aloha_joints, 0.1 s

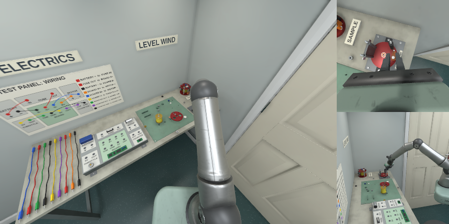R joints -10 50 -23 83 3 21 30, 742 -119 89, 45 -30 -84, -55 -84 0, 14. Torso joints 530. Head 2 45. Camera 14 153 720, 70 3 -71, 4 -100 0
[-0.169, 0.873, -0.404, 1.448, 0.045, 0.370, 0.519, 0.13, 0.530, 0.039, 0.792]

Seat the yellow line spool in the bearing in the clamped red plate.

[-0.187, 0.824, -0.411, 1.454, 0.035, 0.420, 0.514, 0.13, 0.530, 0.038, 0.792]
